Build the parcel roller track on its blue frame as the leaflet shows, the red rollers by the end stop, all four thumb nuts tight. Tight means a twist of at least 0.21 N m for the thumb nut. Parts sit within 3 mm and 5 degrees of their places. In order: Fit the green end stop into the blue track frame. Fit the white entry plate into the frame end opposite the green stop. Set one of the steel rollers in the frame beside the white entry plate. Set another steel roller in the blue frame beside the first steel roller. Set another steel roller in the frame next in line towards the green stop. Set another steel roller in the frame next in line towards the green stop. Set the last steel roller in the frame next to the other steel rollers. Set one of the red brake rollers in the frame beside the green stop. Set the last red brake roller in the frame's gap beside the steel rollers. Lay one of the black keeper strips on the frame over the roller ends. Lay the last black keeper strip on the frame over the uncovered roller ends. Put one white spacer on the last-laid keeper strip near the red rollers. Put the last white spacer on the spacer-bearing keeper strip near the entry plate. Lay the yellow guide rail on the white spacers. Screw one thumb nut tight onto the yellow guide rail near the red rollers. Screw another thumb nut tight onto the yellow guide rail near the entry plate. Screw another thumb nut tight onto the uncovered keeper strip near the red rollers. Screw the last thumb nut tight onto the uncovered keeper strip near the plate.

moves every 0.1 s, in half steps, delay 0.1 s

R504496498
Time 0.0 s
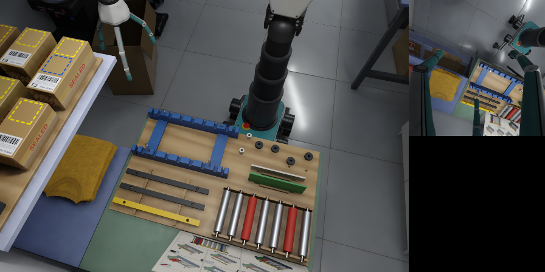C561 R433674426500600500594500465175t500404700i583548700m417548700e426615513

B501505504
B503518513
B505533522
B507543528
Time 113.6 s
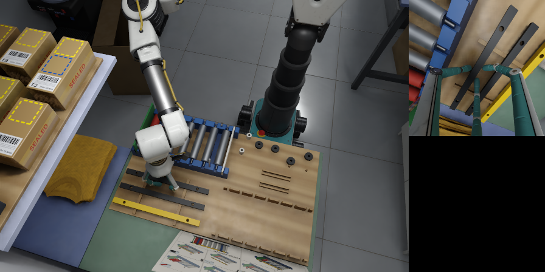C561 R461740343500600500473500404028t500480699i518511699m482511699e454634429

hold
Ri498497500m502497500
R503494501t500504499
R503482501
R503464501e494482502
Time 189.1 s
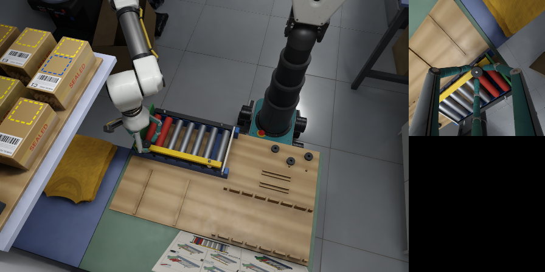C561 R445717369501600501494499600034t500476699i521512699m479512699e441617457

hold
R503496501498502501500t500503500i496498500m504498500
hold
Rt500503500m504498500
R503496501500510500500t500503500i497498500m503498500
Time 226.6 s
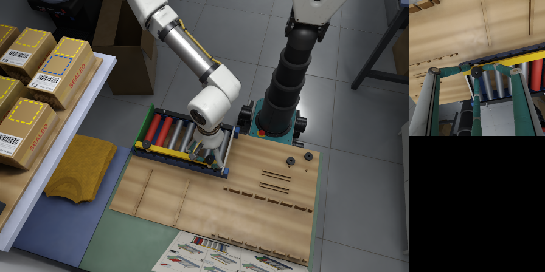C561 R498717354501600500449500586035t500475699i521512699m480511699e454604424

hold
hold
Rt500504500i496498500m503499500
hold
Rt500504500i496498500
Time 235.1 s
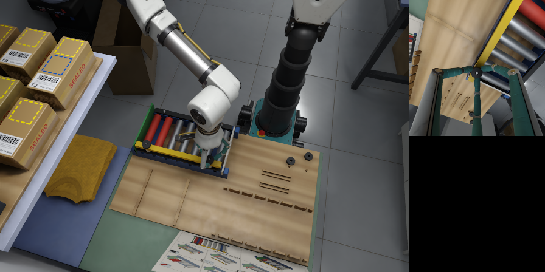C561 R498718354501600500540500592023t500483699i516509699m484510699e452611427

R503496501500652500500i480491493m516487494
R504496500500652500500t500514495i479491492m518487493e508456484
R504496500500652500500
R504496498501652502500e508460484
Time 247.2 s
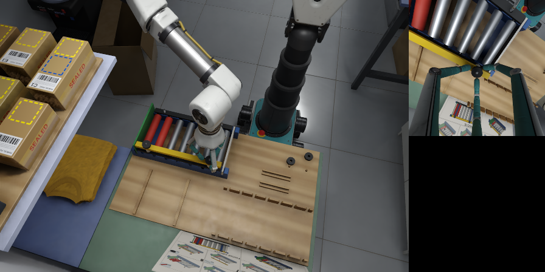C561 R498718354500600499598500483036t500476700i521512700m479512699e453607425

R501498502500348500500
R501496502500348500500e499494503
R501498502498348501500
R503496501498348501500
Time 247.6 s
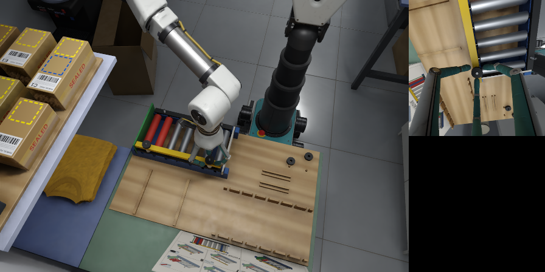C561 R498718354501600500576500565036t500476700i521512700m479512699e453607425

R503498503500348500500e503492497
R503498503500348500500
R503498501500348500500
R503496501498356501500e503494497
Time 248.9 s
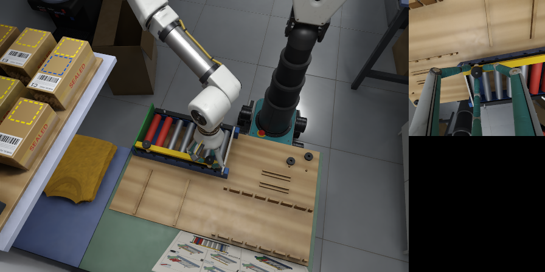C561 R498718354501600500445500583031t500478700i519511700m481511700e454604424

R503498501500512500500t500501499i498499499
R503498501500550500500t500509497i489494496m511493496
R501498502500596500500t500516494i480489492m520488492e496504506
R501498502500632500500t500520494i475487490m524485490
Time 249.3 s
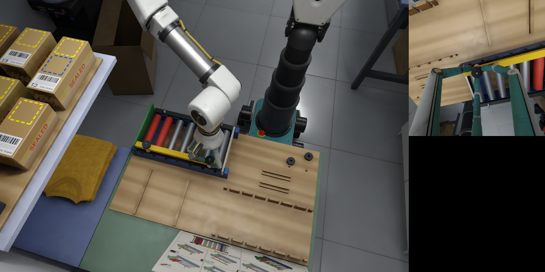C561 R498718354501600500458500591024t500481699i516508699m484510699e454605424

R503496501500646500500t500519494i476488490
R503496503500650500500i476489490e499504503
R503496503500652500500t500520493i472488488m526482488
R503496503500652500500t500522492i469486486m528480486
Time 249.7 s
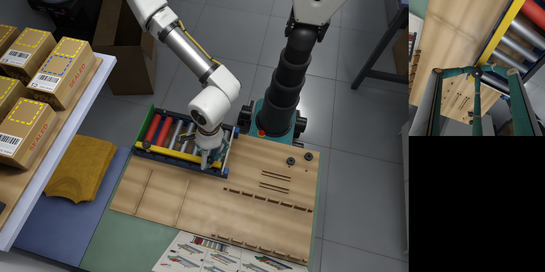C561 R498718354501600499538500592022t500483698i516507699m485511699e453606425

R503496501500652500500t500525490i466485484m531478484e497510503
R503496501500652500500
R503496501500652500500i465486484m531477484e498506501
R504496500500652500500t500521492i469488486m527479486
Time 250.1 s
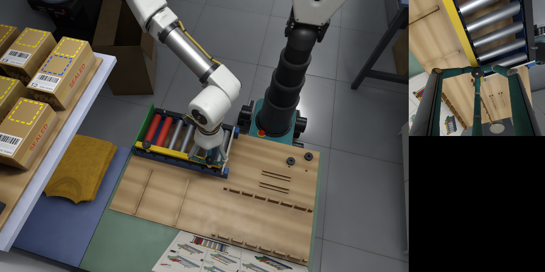C561 R498718354500600499596500529022t500484698i515507699m485511699e453607425

R504496500500652500500t500518494i472490488m524480488
R504496498500652500500t500520493i470489487m526479487e498506501
R502496499500652500500t500523492i466487485m530478485
R502496499500652500500t500524491i465486484m531477484
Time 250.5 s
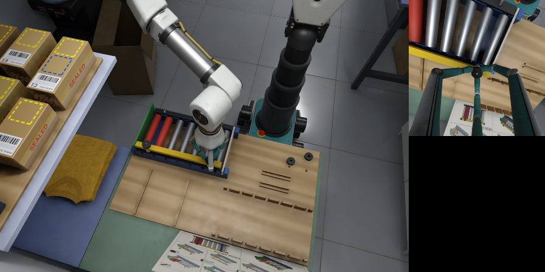C561 R498718354500600500584500445022t500483698i515507699m485510699e453608425

R502496499500652500500e500508500
R502496499500652500500i465487484
R502496499500652500500
R500496500500652500500e496508506
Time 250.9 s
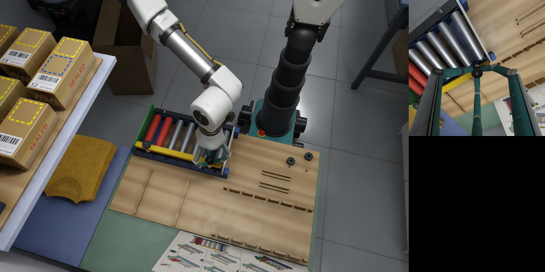C561 R498718354500600500512500401022t500483698i515507699m485510699e453609425

R500496500500652500500
R500496500501652502500i463489484m530475484
R500496500501646502500i462493484m528472484e500506500
R500496500501604502500i460496484m525469484
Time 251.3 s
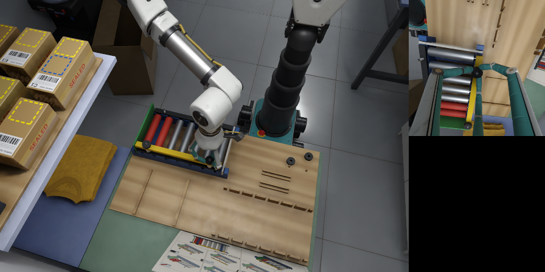C561 R498718354500600501432501427021t500484698i517502698m489514699e453611426

R500496500498558501500i459499484m523467484
Ri459501484m522466483
Ri459502484m522465483
Rt501524491i459503484m521464483
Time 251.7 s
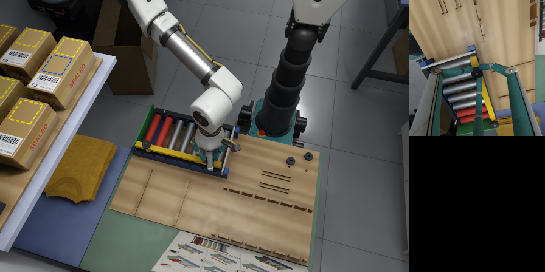C561 R498718354500600501411500454021t500483698i516501698m489514699e453611426

Rt501524491i459504484m521463483
R499496503500522500500
R499496503500558500500t501524491i458506484m521461483
R499496503500572500500
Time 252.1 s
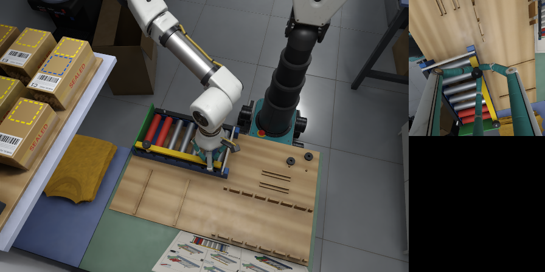C561 R498718354500600500408500460021t500483698i516502698m488514699e453611426

R499496503500554500500t501524491m520460482
hold
hold
R499496503501506502500
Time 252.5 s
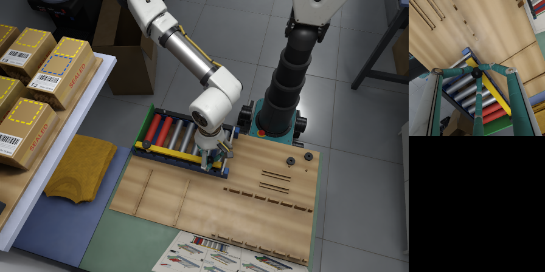C561 R498718354501600500401501486021t500483698i516501698m489514699e452613426

hold
hold
Rt501524491i459506485
R500496504500502500500t501518494i469500489m520472487
Rt500506498i490500497m506491497
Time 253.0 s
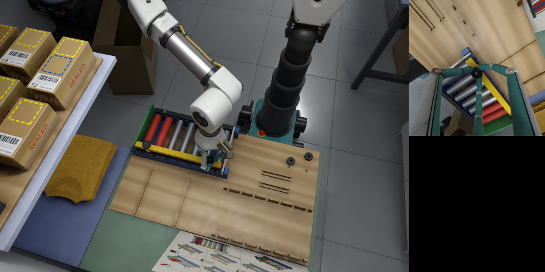C561 R498718353500600501401500487021t500483698i516501698m489514699e452613426

Rt500499500i500501500m499500500
R499496503500504500500t500499500i501502500m498500500
R501494502t500499500i500503500m497500500
R501486502t500499500i500503500m497500500
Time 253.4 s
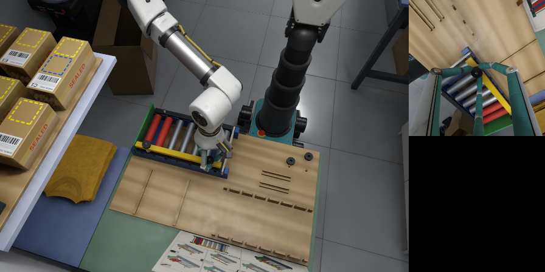C561 R498718354500600501401500488026t500480698i519500698m488516699e452613426

R501478502t500496500i503506500m494501500
R502470506t500494500i504509500m493499500e499482503
R506468508t500494501i503510501m494498501e495482509
R509474516t500498501i501506501
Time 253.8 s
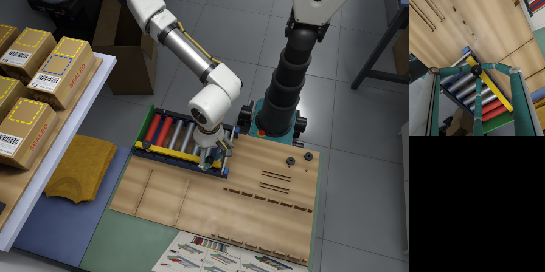C561 R498715354500600501401500489036t500475699i522508699m481515699e452611427

R513484525500498500500m498498501
R513488525i499500500m499499500
R511492521
R508496514
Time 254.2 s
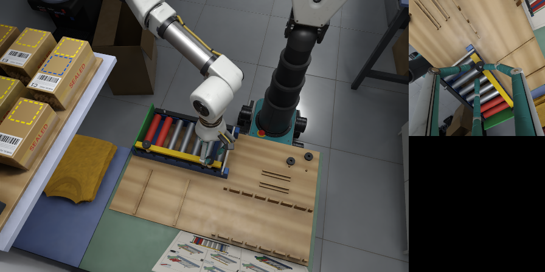C561 R499712357500600500401501488038t500474699i523512699m478513700e451609429

hold
hold
hold
hold
B497504499
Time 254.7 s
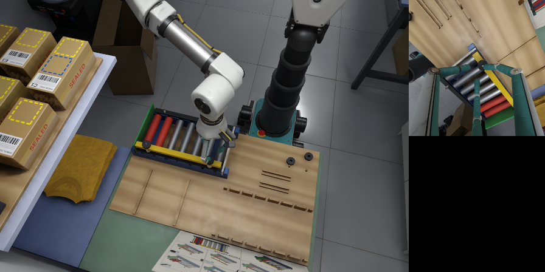C561 R500712358500600501401501488038t500474699i522512699m478513700e450609430

B490512498
B482520496
B480523496
B486517497
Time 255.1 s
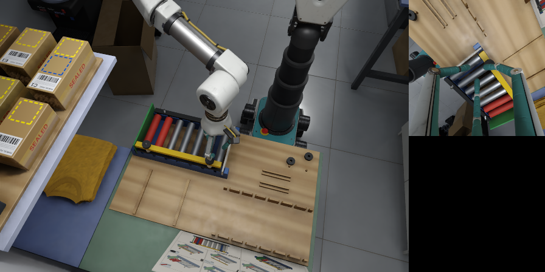C561 R505712363501600501401501489038t500474699i522512699m478513700e456609433

hold
hold
hold
hold
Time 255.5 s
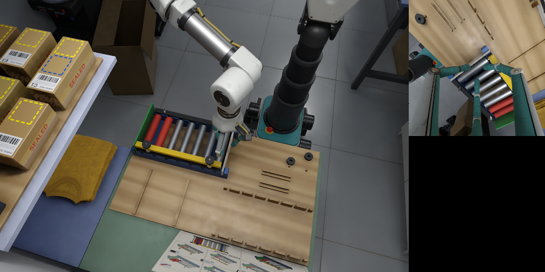C561 R509712364500600501401500489038t500474699i522512699m478513700e461609436

hold
hold
hold
hold
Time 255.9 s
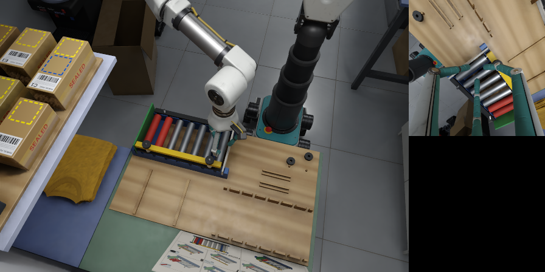C561 R508712365501600501401501489038t500474699i522512699m478513700e460609437

hold
hold
hold
R509506501500490500500t500499500i501501500m499500500
R520514501500476500500
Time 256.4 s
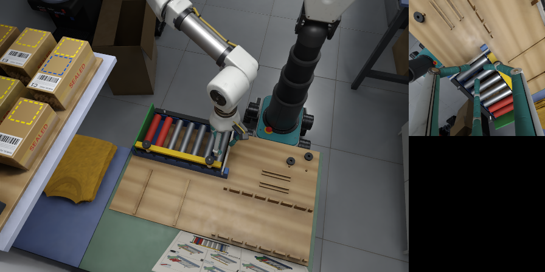C561 R509712364500600501401501489038t500474699i522512699m478513700e460609436

R535520501500452500500
R550522501500430500500
R567522500500408500500e523508460
R577522498498392501500e530504451
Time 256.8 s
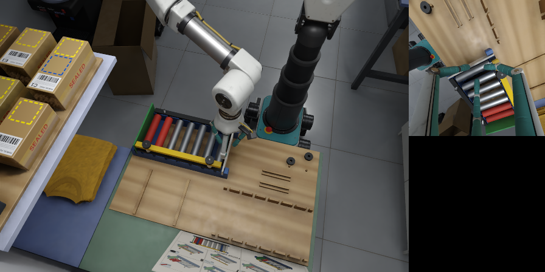C561 R513715364500600501406501467040t500473699i523513700m477513700e462611433

R584522498498382501500e531502450
R586520499498378501500e535508449
R586520499500378500500e539506447
R586522499500378500500e538504450
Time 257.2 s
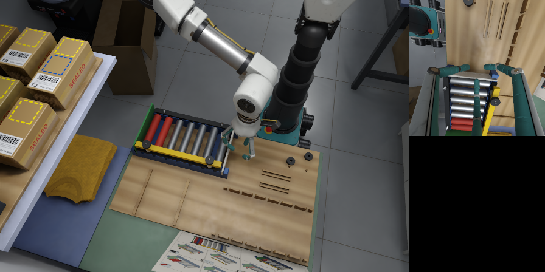C561 R526719364499600500445500417040t500473699i523513700m477513700e467612425

R586524499500378500500e543508448
R584522500500376500500e544506449
R586520499499376498500e547506450
R584522500499376498500e552502448
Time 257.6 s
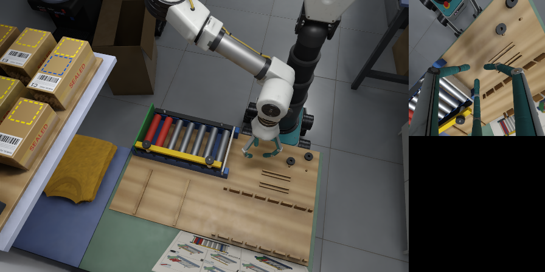C561 R540723364499600500513500401040t500473699i523513700m477513700e475613415

R584522500500376500500
R584522500500378500500
R586522499500378500500
R584522500500380500500e563504452
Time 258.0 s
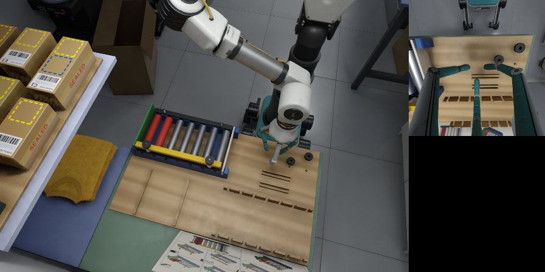C561 R554727363500600500575500434040t500473699i523513700m477513700e484613406

R578522500500390500500
R565522499500406500500
R548522500500430500500
R533522501499454498500
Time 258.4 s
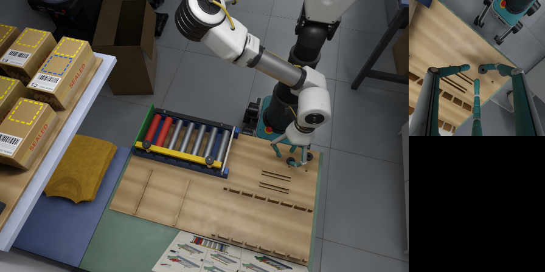C561 R567732363500600500600500492040t500473699i523513700m477513700e495614398

R518516501499474498500
hold
hold
hold
